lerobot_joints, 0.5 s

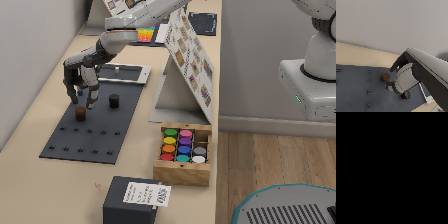R joints -12 50 68 -61 57 71, 842 57 75, 4 -3 -100, 70 -72 5, 24, tips 21 35 177, 22 97 179, 8 62 105, -14 57 94, -30 55 84. Torso joints 523. Base. Camera 801 1549 859, -13 -86 -49, -99 13 2
{"j1.pos": -12.3, "j2.pos": 50.5, "j3.pos": 67.6, "j4.pos": -61.2, "j5.pos": 56.5, "j6.pos": 70.7, "grip.pos": 17, "thumb_x.pos": 20.9, "thumb_y.pos": 35.0, "thumb_z.pos": 176.7, "index_x.pos": 22.0, "index_y.pos": 97.3, "index_z.pos": 178.5, "middle_x.pos": 8.4, "middle_y.pos": 62.3, "middle_z.pos": 105.4, "ring_x.pos": -13.6, "ring_y.pos": 56.9, "ring_z.pos": 93.9, "little_x.pos": -30.5, "little_y.pos": 55.5, "little_z.pos": 84.5, "t1.pos": 523.5, "forward.pos": 0.0, "left.pos": 0.0, "turn_left.pos": 0.0}

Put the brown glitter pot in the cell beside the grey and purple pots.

{"j1.pos": -12.0, "j2.pos": 52.1, "j3.pos": 68.2, "j4.pos": -62.0, "j5.pos": 54.3, "j6.pos": 73.2, "grip.pos": 17, "thumb_x.pos": 21.1, "thumb_y.pos": 34.8, "thumb_z.pos": 176.7, "index_x.pos": 21.9, "index_y.pos": 97.6, "index_z.pos": 178.5, "middle_x.pos": 8.8, "middle_y.pos": 61.7, "middle_z.pos": 104.9, "ring_x.pos": -13.7, "ring_y.pos": 56.9, "ring_z.pos": 93.6, "little_x.pos": -30.4, "little_y.pos": 55.5, "little_z.pos": 84.1, "t1.pos": 523.5, "forward.pos": 0.0, "left.pos": -0.2, "turn_left.pos": 0.0}
